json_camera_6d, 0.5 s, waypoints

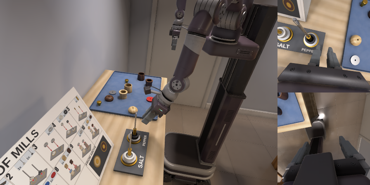R 259 -344 1297, -8 85 52, 16 -51 85, 94. L 32 116 774, -56 67 49, 12 -51 85, 23. Base. Camera 1431, 8 -85 -52
{"right": {"position": [0.259, -0.344, 1.297], "rotation": [-0.985, -0.144, 0.094, 0.155, -0.505, 0.849], "gripper": 0.094}, "left": {"position": [0.032, 0.116, 0.774], "rotation": [-0.820, -0.533, -0.208, 0.119, -0.514, 0.849], "gripper": 0.023}, "base": [0.000, 0.000, 0.000]}

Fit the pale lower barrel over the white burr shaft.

{"right": {"position": [0.258, -0.344, 1.298], "rotation": [-0.985, -0.144, 0.094, 0.155, -0.504, 0.850], "gripper": 0.094}, "left": {"position": [-0.013, 0.040, 0.900], "rotation": [-0.739, -0.674, 0.027, 0.439, -0.450, 0.778], "gripper": 0.023}, "base": [0.000, 0.000, 0.000]}
